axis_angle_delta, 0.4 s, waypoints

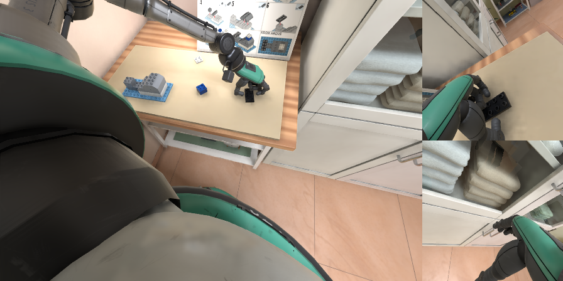R 527 -359 115, -1 0 -100, 99 -17 -1, 96, tips 15 -12 123, 21 106 124, 4 106 125, -13 107 122, -28 104 102. L 514 177 8, 0 0 -100, -53 85 0, 27, tips 16 -17 106, 16 -76 107, 6 -43 74, -10 -40 66, -22 -39 60. Base. Camera 112 39 465, 32 30 -90, 56 -82 -8

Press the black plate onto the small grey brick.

right position: 0.0 0.0 0.0; thumb: 0.0 0.0 0.0
left position: 0.0 0.1 -0.1; rotation: 0.80 -0.51 0.31 0.1; gripper: 2.1; thumb: 0.1 -0.5 0.0; index: 0.1 0.5 0.0; middle: 0.0 0.0 0.0; ring: 0.0 0.0 0.0; little: 0.0 0.0 0.0
